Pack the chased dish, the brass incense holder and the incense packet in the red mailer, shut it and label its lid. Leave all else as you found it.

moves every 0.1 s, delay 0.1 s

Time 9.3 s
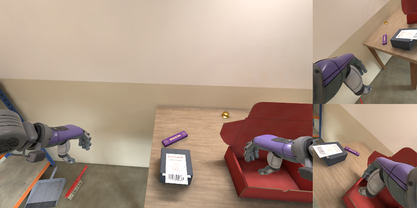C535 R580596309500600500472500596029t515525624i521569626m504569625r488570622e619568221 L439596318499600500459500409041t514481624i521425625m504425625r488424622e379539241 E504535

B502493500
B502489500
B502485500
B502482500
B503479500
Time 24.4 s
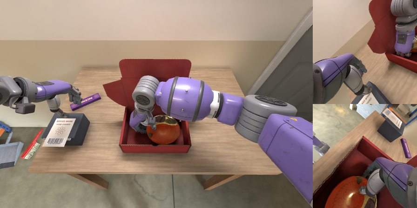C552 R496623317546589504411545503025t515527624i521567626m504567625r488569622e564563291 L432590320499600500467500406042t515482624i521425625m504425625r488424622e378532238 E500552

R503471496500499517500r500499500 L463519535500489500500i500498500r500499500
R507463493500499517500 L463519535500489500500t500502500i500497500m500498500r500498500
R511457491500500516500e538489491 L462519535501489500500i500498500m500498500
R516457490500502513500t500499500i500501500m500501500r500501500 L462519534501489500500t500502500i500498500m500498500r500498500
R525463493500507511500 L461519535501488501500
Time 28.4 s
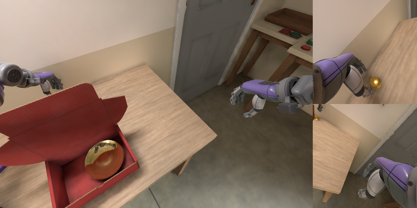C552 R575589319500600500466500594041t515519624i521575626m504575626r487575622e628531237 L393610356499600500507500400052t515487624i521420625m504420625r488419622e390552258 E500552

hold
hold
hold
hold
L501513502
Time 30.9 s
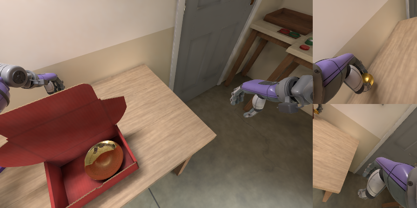C552 R575589319500600500466500594041t515519624i521575626m504575626r487575622e628531237 L394611357500600500506500400029t515475624i521431625m504430625r488435622e392554259 E500552

L500477500t501482495i500512497
Lt501481495i499513497m501508498r500501500
Lm501508498
hold
B500500501
B497499507
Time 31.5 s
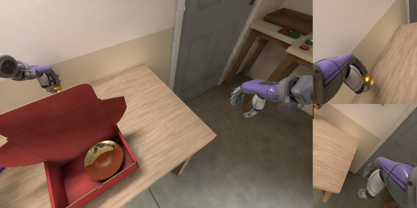C552 R575589319500600500466500594041t515519624i521575626m504575626r487575622e628531237 L394603358500600500506500400028t515475624i521432625m504431625r488436622e390551259 E500552

B493498519
B487497533
B482496546
B479495556
B476494566
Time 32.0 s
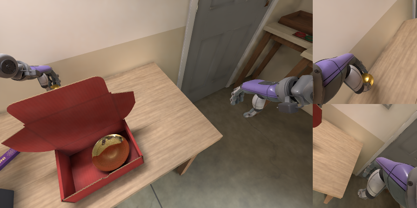C552 R575589319500600500466500594041t515519624i521575626m504575626r487575622e628531237 L394603357500600500506500400028t515475624i521432625m504431625r488436622e390551259 E500552

B473493572
B472493574
B472493575
B472493575
B474493570
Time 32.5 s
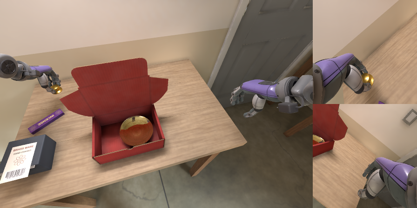C552 R575589319500600500466500594041t515519624i521575626m504575626r487575622e628531237 L394603358500600500506500400028t515475624i521432625m504431625r488436622e390551259 E500552

B477494562
B480495553
B485497540
B490498528
Lt502480495i499512497 B495499515
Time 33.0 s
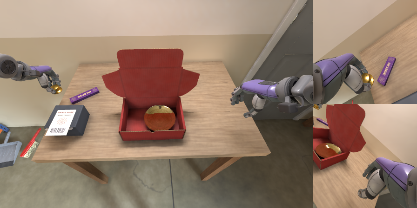C552 R575589319500600500466500594041t515519624i521575626m504575626r487575622e628531237 L394603358500600500506500400028t515475624i521432625m504431625r488436622e390551259 E500552

hold
hold
hold
hold
hold
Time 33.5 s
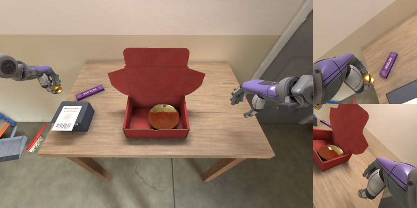C552 R575589319500600500466500594041t515519624i521575626m504575626r487575622e628531237 L394603358500600500506500400028t516474624i521431625m504431626r488436622e390551259 E500552

L519498492500504500500
L539496485500507500500
L548496481500509500500
L547496481500509500500
L547496481499509500500
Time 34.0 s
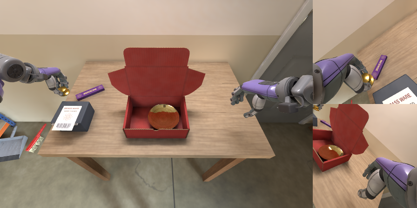C552 R575589319500600500466500594041t515519624i521575626m504575626r487575622e628531237 L407602353500600500498500400028t516474624i521431625m504431626r488436622e388551255 E500552

L547496481499509500500
L547496482500509499500
L547496482500509499500
L547496483500509500500
L547497485500509500500e507506509
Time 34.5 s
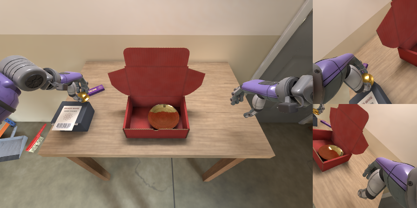C552 R575589319500600500466500594041t515519624i521575626m504575626r487575622e628531237 L432600342500600500481500402028t516474624i521431625m504431626r488436622e388553254 E500552

L548498486499509499500
L548498487499509499500
L548498488500509500500
L549499489500509500500
L549499491500509500500
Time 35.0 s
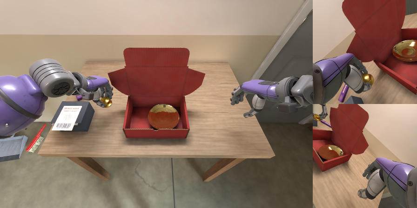C552 R575589319500600500466500594041t515519624i521575626m504575626r487575622e628531237 L455599335500600500467500406028t516474624i521431625m504431626r488436622e394558260 E500552

L550499492500509499500
L549500492500509499500
L547500492500509500500
L529499496500505500500
hold
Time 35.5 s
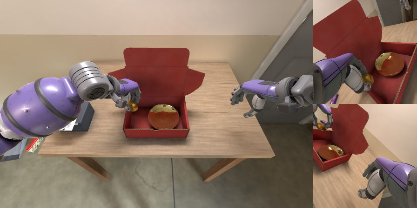C552 R575589319500600500466500594041t515519624i521575626m504575626r487575622e628531237 L483599330500600500450500413028t516474624i521431625m504431626r488436622e408566270 E500552

L500500500
Lt501481495m500508497
L500503500
L500521501e499504496
L500541502
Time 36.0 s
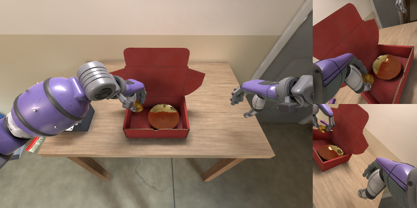C552 R575589319500600500466500594041t515519624i521575626m504575626r487575622e628531237 L486599330500600500449500414028t516474624i521431625m503431625r488436622e410567271 E500552

L499550503
L500547503
L500536502
L500523500t501485496i500509498m501506498
L500511500t500495499i500503499m500502499
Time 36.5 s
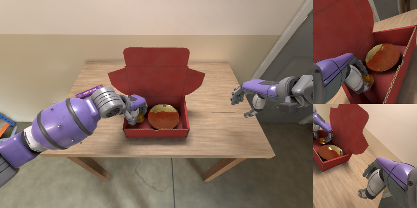C552 R575589319500600500466500594041t515519624i521575626m504575626r487575622e628531237 L486621331500600500449500414028t516474624i521432625m503431625r488436622e412574266 E500552

L500506500t500501500i500499500m500499500r500499500
Lt500501500i500499500m500499500r500498500
Lt500502500i500498500m500498500r500497500
Lt500502500i500498500m500497500r500497500
Lt500506500i500494500m500494500r500493500
Lt500510500i500490500m500491500r500486500
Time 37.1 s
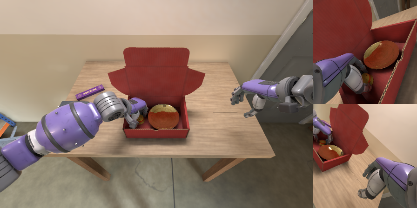C552 R575589319500600500466500594041t515519624i521575626m504575626r487575622e628531237 L486625331500600500449500414034t516477624i521429625m503429625r488434622e412575265 E500552

Li500492500r500489500
Lt500505500m501496500r500491500
hold
L500490500
L500473499
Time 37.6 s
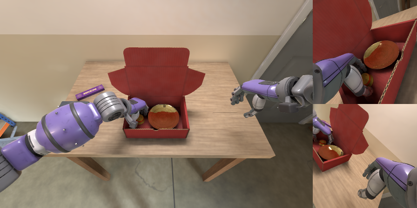C552 R575589319500600500466500594041t515519624i521575626m504575626r487575622e628531237 L486625331500600500449500414052t515487624i521420625m504420625r487420622e412575265 E500552

L500458498
L499450495e492482511
L492455492500497500500e488482507
L482464491500494500500
L469479490500489500500t500499500i500501500m500501500r500501500
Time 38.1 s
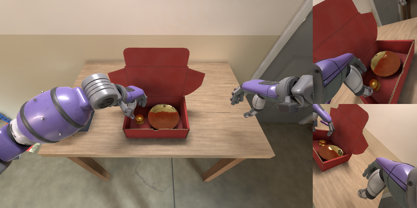C552 R575589319500600500466500594041t515519624i521575626m504575626r487575622e628531237 L484604329500600501451501413052t515487624i521420625m504420625r487419622e408568269 E500552

L457490490501485501500
L452499496501482501500
L453502506501481500500
L457503517502481500500
L460504526502481500500
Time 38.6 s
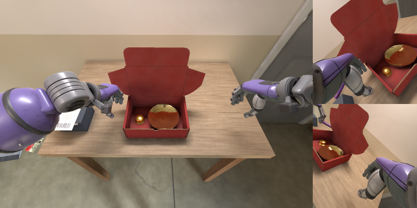C552 R575589319500600500466500594041t515519624i521575626m504575626r487575622e628531237 L463599327500600502476502403050t515486624i521421625m504421625r488420622e396562259 E500552

L463505533501481500500
L465505538501481501500
L466505541502481501500e510501515
L466505543502481501500
L466505543502481501500
